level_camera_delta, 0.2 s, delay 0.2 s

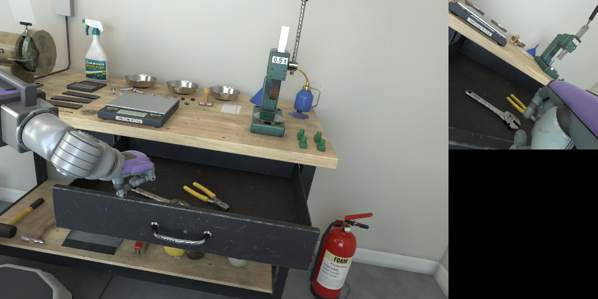R -164 414 671, 10 94 32, 45 -33 83, 7, tips 17 29 104, 18 65 105, 7 37 86, -8 31 78, -18 32 70. Camera 1298, 5 40 91, 99 -12 0

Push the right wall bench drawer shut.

R469553427515500488493t500504500i501494499m500500500r500500499l500500501
